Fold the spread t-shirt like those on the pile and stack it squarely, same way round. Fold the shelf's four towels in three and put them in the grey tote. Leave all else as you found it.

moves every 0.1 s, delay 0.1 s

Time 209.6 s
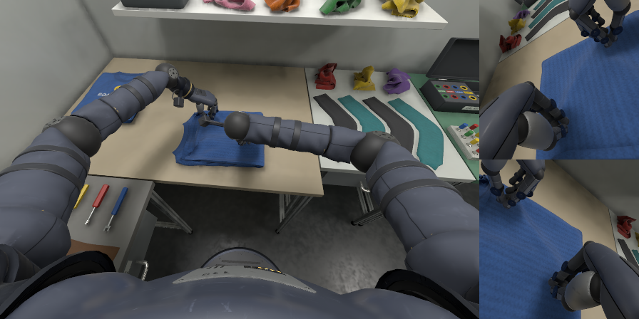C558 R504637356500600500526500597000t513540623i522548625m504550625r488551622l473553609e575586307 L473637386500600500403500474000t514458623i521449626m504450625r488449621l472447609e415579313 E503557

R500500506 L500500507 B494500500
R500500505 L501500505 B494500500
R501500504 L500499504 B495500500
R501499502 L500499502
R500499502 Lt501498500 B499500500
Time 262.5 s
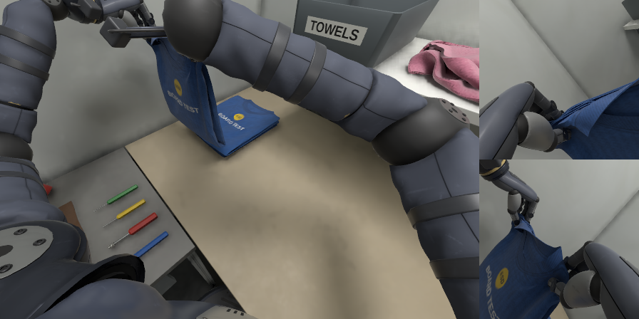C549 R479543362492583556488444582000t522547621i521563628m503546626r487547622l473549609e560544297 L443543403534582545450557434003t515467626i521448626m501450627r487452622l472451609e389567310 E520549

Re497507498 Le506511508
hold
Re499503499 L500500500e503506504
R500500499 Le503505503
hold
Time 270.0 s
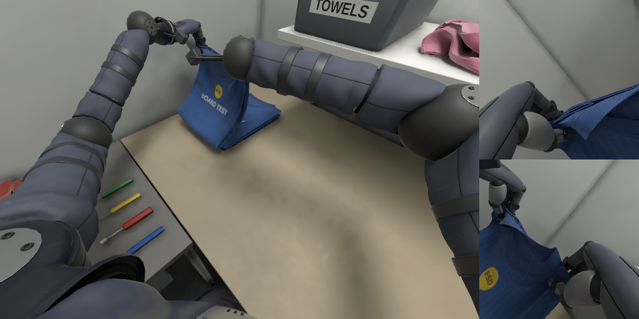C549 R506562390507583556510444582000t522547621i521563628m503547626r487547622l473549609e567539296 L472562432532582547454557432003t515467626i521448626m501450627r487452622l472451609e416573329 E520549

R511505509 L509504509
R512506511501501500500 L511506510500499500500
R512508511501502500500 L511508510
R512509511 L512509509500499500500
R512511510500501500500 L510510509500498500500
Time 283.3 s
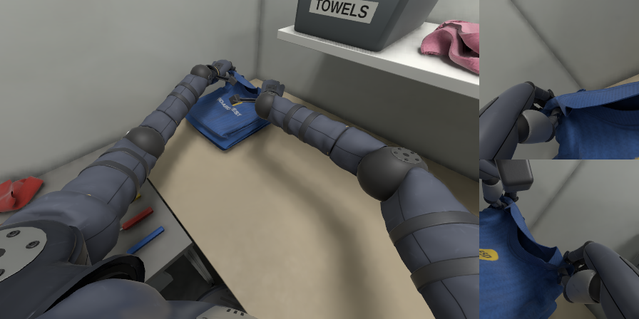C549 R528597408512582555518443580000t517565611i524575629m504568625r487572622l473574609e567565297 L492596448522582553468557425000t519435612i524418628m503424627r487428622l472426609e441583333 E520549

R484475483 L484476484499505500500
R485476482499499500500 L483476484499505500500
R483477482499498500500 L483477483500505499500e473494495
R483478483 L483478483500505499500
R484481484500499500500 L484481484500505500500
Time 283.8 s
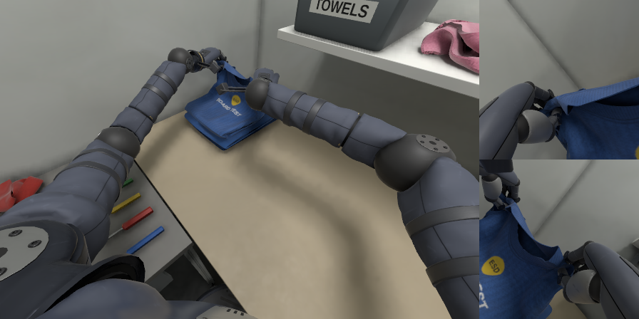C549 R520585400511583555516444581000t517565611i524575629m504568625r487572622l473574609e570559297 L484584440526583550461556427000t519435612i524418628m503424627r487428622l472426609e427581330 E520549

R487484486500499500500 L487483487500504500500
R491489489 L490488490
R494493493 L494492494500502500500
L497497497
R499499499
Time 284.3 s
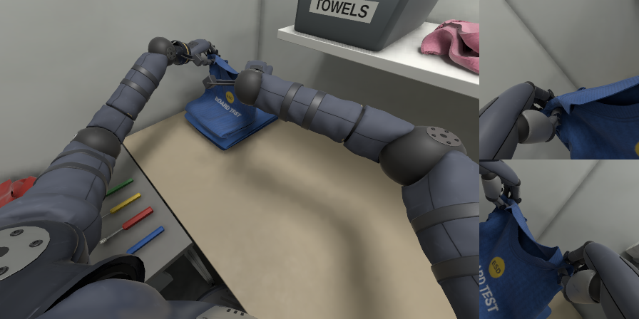C549 R513576393510582556515443581000t517565611i524575629m504568625r487572622l473574609e570555297 L477576433530582548456557430000t519435612i523418628m503424627r487428622l472426609e418579328 E520549

hold
hold
hold
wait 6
R498496498500499500500e500494500 L498496498e500501500
R495492495 L496493495e494497498
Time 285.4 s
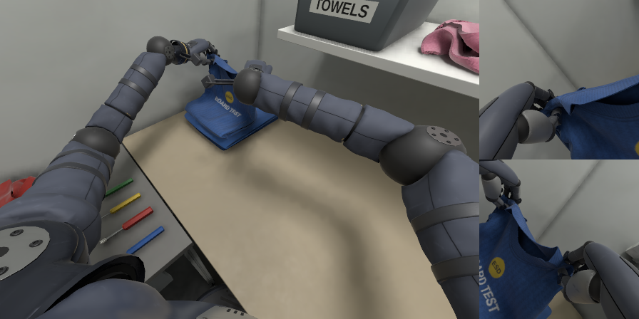C549 R513576392510583555515444581000t517565611i524575629m504568625r487572622l473574609e570555297 L477575433530582548456557430000t519435612i523418628m503424627r487428622l472426609e418579327 E520549

R491488490500499500500 L492488491500501500500e489495496
R488484486500498500500 L488484488500502500500
R485480484 L486481485500502500500
R484478483500498500500e497481499 L485479484500502500500
R483477482500497500500e497474498 L484477483500503499500
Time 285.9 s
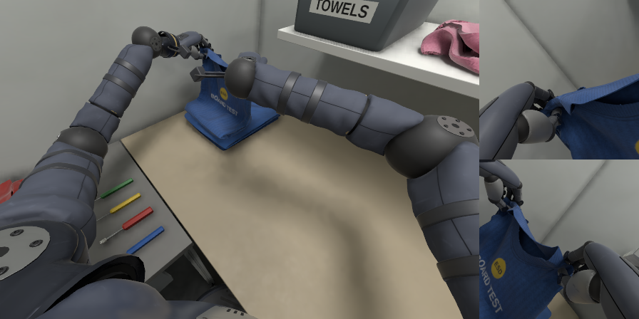C549 R507568386508583556512444582000t517565611i524575629m504568625r487572622l473574609e569551297 L471568427531583547454556431000t519435612i523418628m503424627r487428622l472426609e412577325 E520549

R483477482500497500500e496477498 L484477483
R483477482500497500500e494479498 L484478483500502500500
R483478482500497500500e495475496 L484479484
R483478482500496500500e495477496 L484478484500502500500
R483479481500496500500e496476494 L484478483
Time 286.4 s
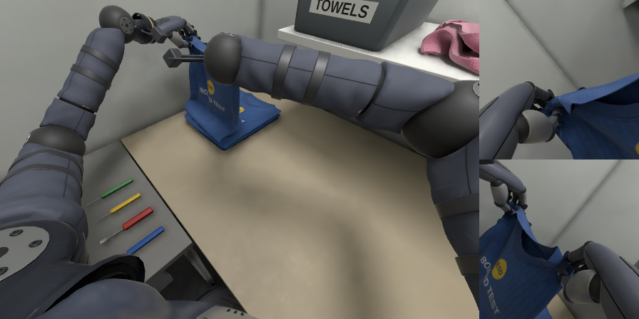C549 R497556377505582557508443582000t517565611i524575629m504568625r487572622l473574609e567538295 L462556418533582546452557433000t519435612i523418628m503424627r487428622l472426609e404573321 E520549

R483479481500496500500e494474493 L484478483
R482479481500496500500e493477493 L485479483499501500500
R483481483500496500500e494479493 L485481484
R486484485500496500500e495478492 L487484486
R490488489500497500500 L491488490
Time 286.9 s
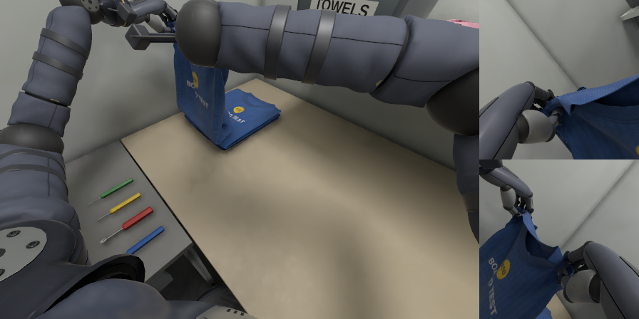C549 R488545367501582557501443582000t517565611i524575629m504568625r487572622l473574609e564525292 L454545410534583545451556434000t519435612i523418628m503424627r487428622l472426609e397568317 E520549

R494493492500498500500 L494491493
R497497496
L500499499
hold
hold
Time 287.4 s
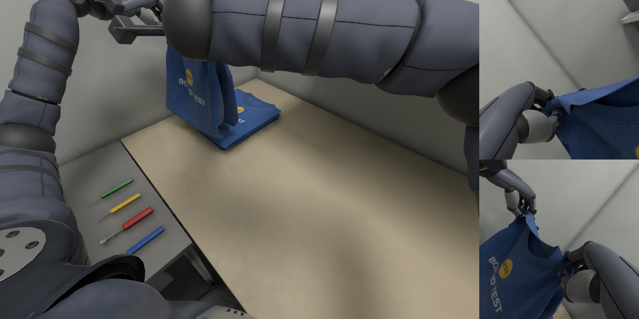C549 R485543364499582557499443582000t517565611i524575629m504568625r487572622l473574609e563521291 L452543407534583545451556434000t519435612i523418628m503424627r487428622l472426609e395567316 E520549

hold
hold
hold
hold
hold
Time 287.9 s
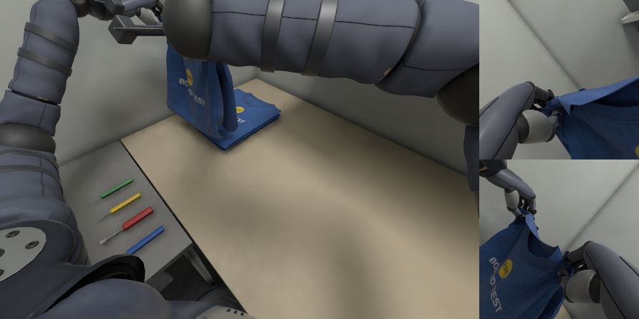C549 R485543365499582557499443582000t517565611i524575629m504568625r487572622l473574609e563521291 L452543407534583545451556434000t519435612i523418628m503424627r487428622l472426609e395567316 E520549

hold
hold
hold
hold
hold
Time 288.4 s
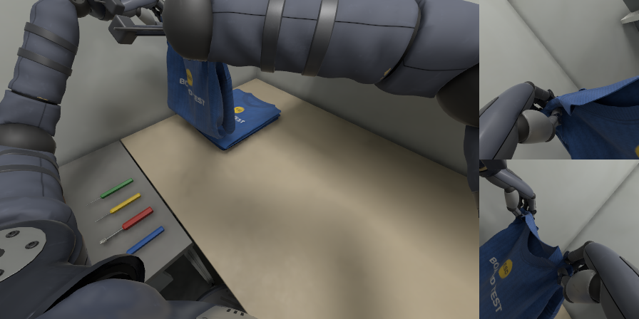C549 R485543365499582557499443582000t517565611i524575629m504568625r487572622l473574609e563521291 L452543407534583545451556434000t519435612i523418628m503424627r487428622l472426609e395567316 E520549

hold
hold
hold
hold
hold
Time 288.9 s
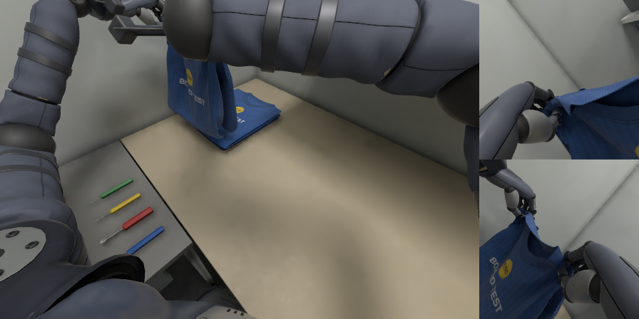C549 R485543365499582557499443582000t517565611i524575629m504568625r487572622l473574609e563521291 L452543407534583545451556434000t519435612i523418628m503424627r487428622l472426609e395567316 E520549

hold
hold
hold
hold
hold
hold
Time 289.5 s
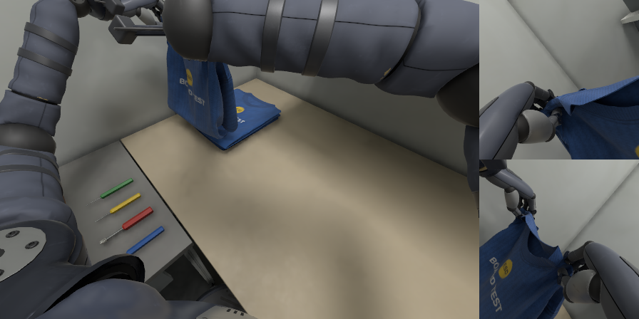C549 R485543365499582557499443582000t517565611i524575629m504568625r487572622l473574609e563521291 L452543407534583545451556434000t519435612i523418628m503424627r487428622l472426609e395567316 E520549

hold
hold
hold
R500498500 L500498500
R500493500e500493499 L500493500e499494500
R500486499e501486500 L501486499e499486499
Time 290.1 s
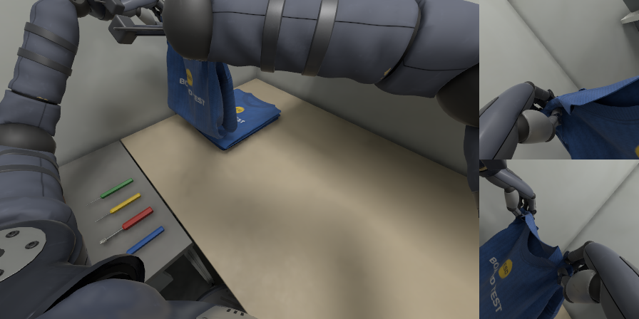C549 R485543365499582557499443582000t517565611i524575629m504568625r487572622l473574609e563521291 L452542407534583545451556434000t519435612i523418628m503424627r487428622l472426609e395567316 E520549

R501479499e501479500 L500478499i499515499e499480499
R501475499e501477499 L500474499e501477501
R501474499e500478499 L500473499e502478502
R500477500e500479500 L501477500e501480501
R500478500e500479500 L501479500e500479500
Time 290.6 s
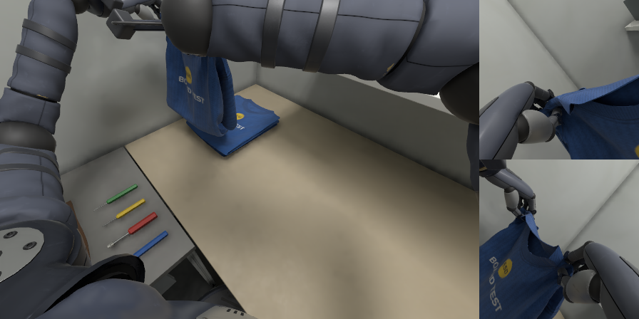C549 R485541365499582557499443582000t517565611i524575629m504568625r487572622l473574609e563520290 L452541407534583545451556434000t519435612i524418628m503424627r487428622l472426609e396566316 E520549

R500480500e500479500 L500480499e499480499
R500479499e501479500 L500478499e499480500
R500479499e501479500 L500478500e500479500
R501479499e501479500 L500479500e499479499
R501483500e501481501 L500483499e498481498
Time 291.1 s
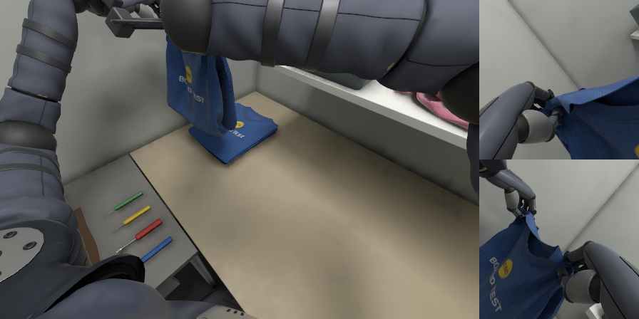C549 R485541365499582557499443582000t517565611i524575629m504568625r487572622l473574609e563520290 L452541407534583545451556434000t519435612i524418628m503424627r487428622l472426609e396566316 E520549

R500490500e501486501 L500489499e497486497
hold
hold
R500499500
hold
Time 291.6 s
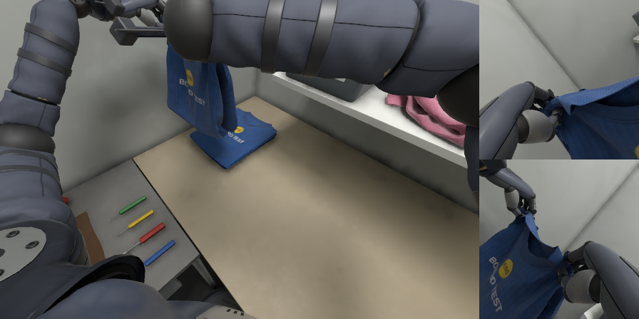C549 R485543365499582557499443582000t517565611i524575629m504568625r487572622l473574609e563521291 L452543407534583545451556434000t519435612i524418628m503424627r487428622l472426609e395567316 E520549

hold
hold
B499500499
B493500493
B482500483
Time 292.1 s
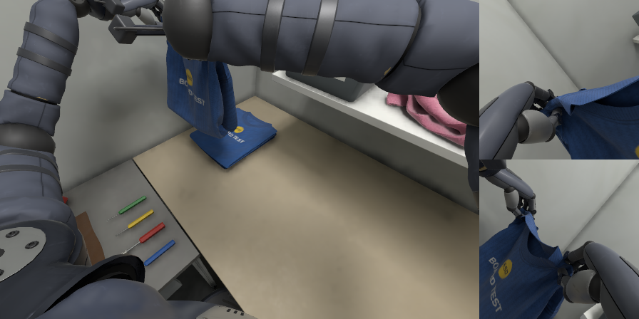C549 R485543365499582557499443582000t517565611i524575629m504568625r487572622l473574609e563521290 L452543407534583545451556434000t519435612i524418628m503424627r487428622l472426609e395567316 E520549

B470501471
R501497494 L502496494 B459501460
B449502452
R502498496 L502497497501500500500 B442503445
B438503440
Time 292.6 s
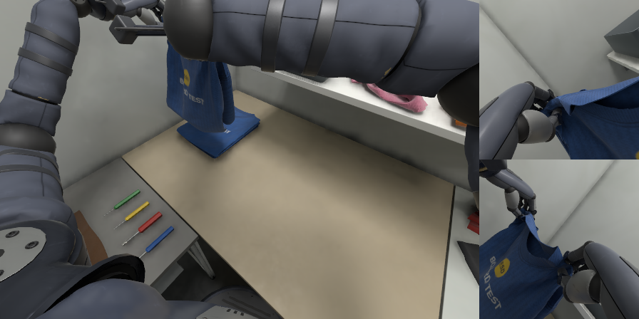C549 R485543365499582557499443582000t517565611i524575629m504568625r487572622l473574609e562521295 L452543407534583545451556434000t520435612i524418628m503424627r487428622l472426609e394567316 E520549

B436504440
L499499499 B436504440
B438503442
B442503448
B450502453
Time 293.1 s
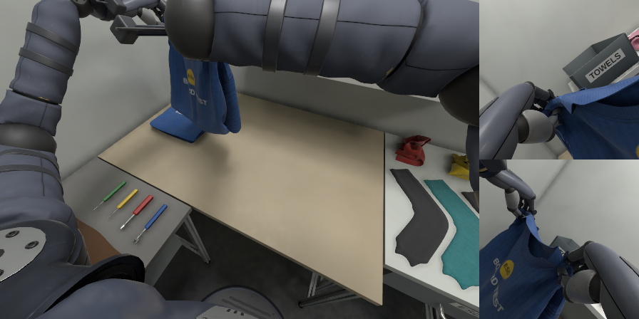C549 R485543365499582557499443582000t517565611i524575629m504568625r487572622l473574609e563521291 L452542407534583545451556434000t520435612i524418628m503425627r487428622l472426609e395567316 E520549

B459502461
R500501503i498485498 L499501503 B470501472
R500501503 L499502503 B481501483
R499501502 L498501502
hold
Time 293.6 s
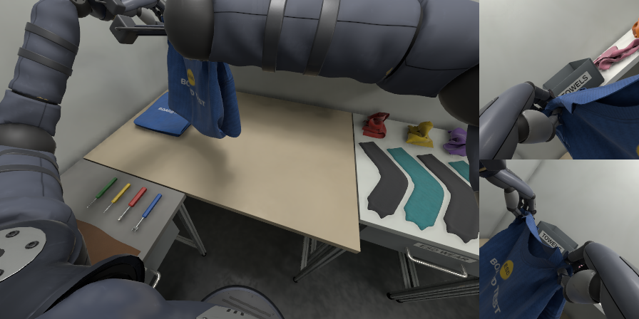C549 R485542365499582557499443582000t517565611i524575629m504568625r487572622l473574609e563521292 L452542407534582545451557434000t520435612i524418628m503425627r487428622l472426609e395567317 E520549

hold
hold
hold
hold
R500499499 L500499499
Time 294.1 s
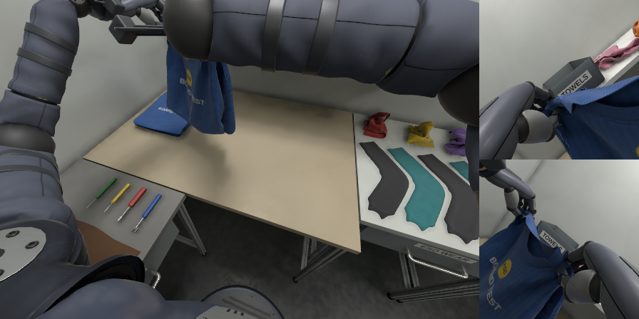C549 R485543365499582557499443582000t517565611i524575629m504568625r487572622l473574609e563521291 L452542407534583545451556434000t520435612i524418628m503425627r487428622l472426609e395567316 E520549

hold
hold
hold
hold
hold
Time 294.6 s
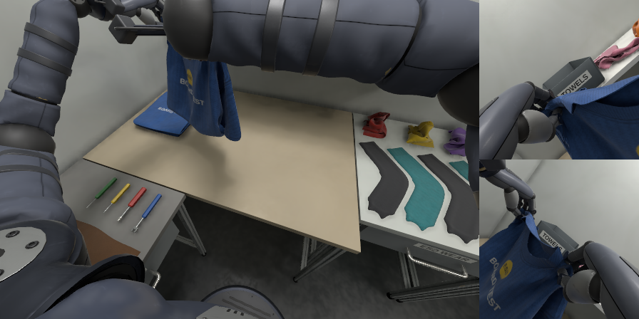C549 R485543365499582557499443582000t517565611i524575629m504568625r487572622l473574609e563521290 L452543407534583545451556434000t520435612i524418628m503425627r487428622l472426609e395567315 E520549

E497500
E479506
E452513
E429520
E425521
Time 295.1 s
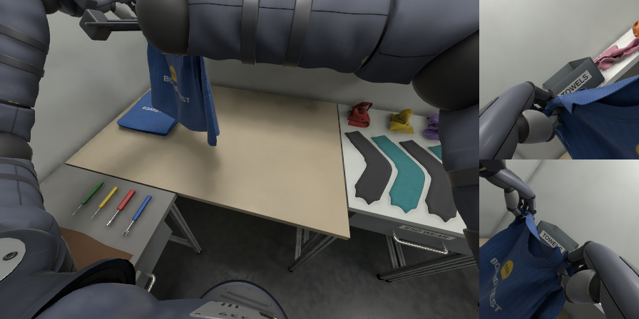C551 R470542362493582556490443582000t517565611i524575629m504568625r487572622l473574609e556520297 L432542401528583549458556429000t520435612i524418628m503425627r487428622l472426609e386566303 E514551

E444516
hold
hold
hold
hold
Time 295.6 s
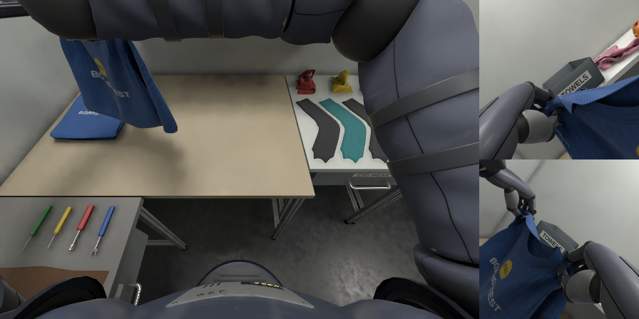C555 R440541352480582553471443577000t517565611i524575629m504568625r487572622l473574609e539519309 L394541381516583554476556421000t520435612i524418628m503425627r487428622l472426609e372565275 E500554

hold
hold
hold
hold
hold
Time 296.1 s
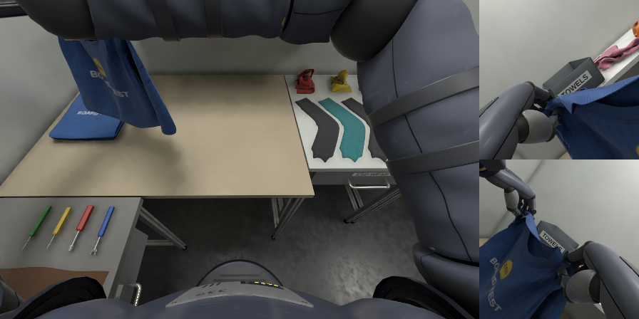C555 R440541352480582553471443577000t517565611i524575629m504568625r487572622l473574609e538519309 L394541380516583554476556421000t520435612i524418628m503425627r487428622l472426609e372565275 E500554

hold
hold
hold
hold
R506501502 L505501501
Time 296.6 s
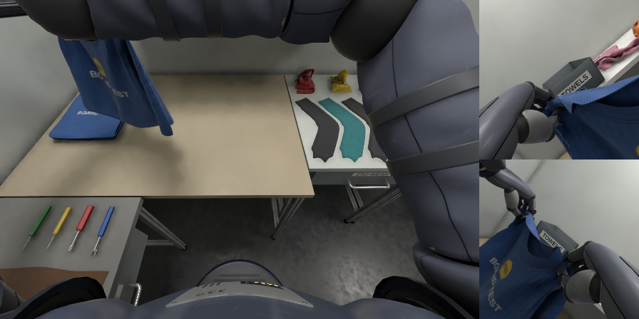C555 R440541352480582553471443577000t517565611i524575629m504568625r487572622l473574609e538519309 L394541380516583554476556421000t520435612i524418628m503425627r487428622l472426609e372565275 E500554

R512502505500501500500 L511502502
R521503510500502500500 L520504505500499500500
R528505514500502500500 L526505507500498500500
R534507517500502500500e530503506 L532507508500498500500
R538508518500503500500e532503505 L535508508500498500500
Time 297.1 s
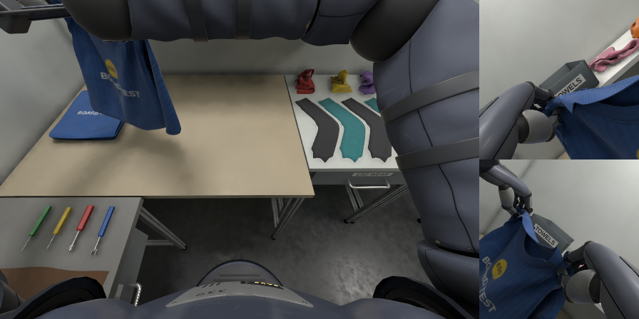C555 R450543357481582554473443578000t517565611i524575629m504568625r487572622l473574609e546520311 L403543383515583554478556420000t520435612i524418628m503425627r487428622l472426609e374566277 E500554

R539508518500503500500e533504504 L536509507500498500500
R538510518499503500500 L535510506501498500500
R538510517499503500500 L535511506501498500500
R538511517500503500500 L535511505500498500500
R538511517500504500500e531507499 L535511503
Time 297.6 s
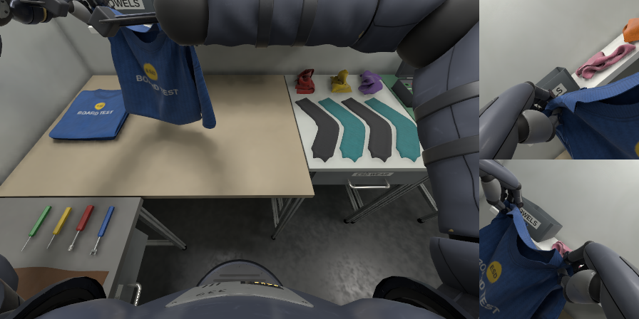C555 R470548366484583554477443579000t517565611i524575629m504568625r487572622l473574609e563524313 L422549386513582555481557420000t520435612i524418628m503425627r487428622l472426609e378570283 E500554

R538512516e530506497 L535511502500498500500
R538511515500503500500 L534512501500498500500
R538512515500503499500 L534512500500498500500
R538513515500503499500 L534513500500498500500
R538514515500503500500e529509493 L534514501501498500500
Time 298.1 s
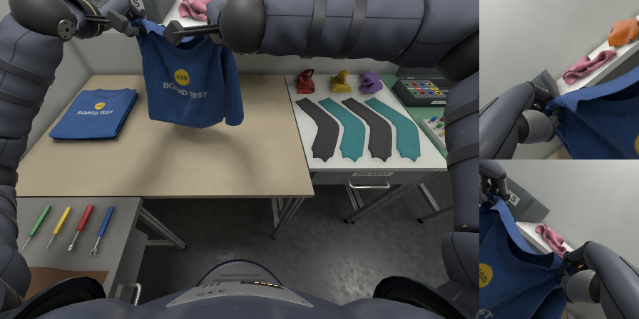C555 R491555375488583555481444580000t517565611i524575629m504568625r487572622l473574609e580529312 L440555387511583555484556419000t520435612i524418628m503425627r487428622l472426609e386574291 E500554

R538515514500503500500e528509492 L534515501500498500500
R537516514500503500500e527512492 L534515500500498500500
R537517514500503500500e526512491 L533516499500498500500
R537517513500503500500e525512490 L533516500
R534516511e523512490 L530515500500499500500
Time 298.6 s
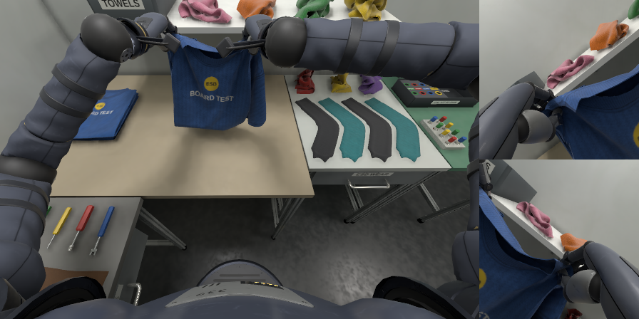C555 R512564383491583556486444581000t517565611i524575629m504568625r487572622l473574609e595535308 L458564387509583556487556418000t520435612i524418628m503425627r487428622l472426609e396580298 E500554

R529514510500502500500e519510491 L526513499500498500500
R521511507e512507494 L519510499
R514507505500502500500 L512507500
R506502502 L504503500
hold
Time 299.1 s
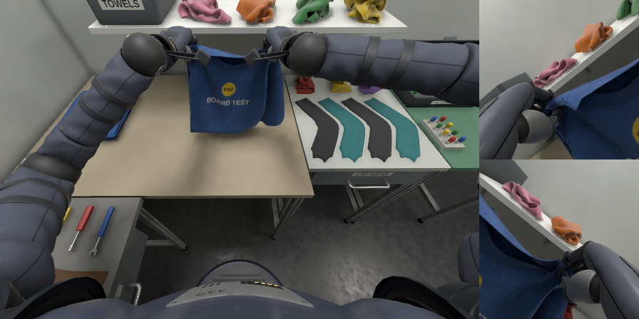C555 R524570387492583556489444582000t517565612i524575629m504568625r487572622l473574609e603540304 L469570387508583556489556418000t520435612i524418628m503425627r487428622l472426609e404585302 E500554

L500499499
hold
hold
hold
R500500500
